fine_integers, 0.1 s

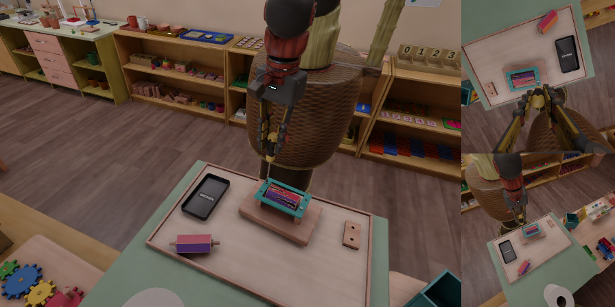R 383 32 935, 0 0 -100, -22 -98 0, 24. Camera 853 170 1312, -67 -36 -65, -47 88 0
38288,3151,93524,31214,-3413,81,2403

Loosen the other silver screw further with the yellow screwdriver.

38301,3188,93481,31277,-3441,-14,1524
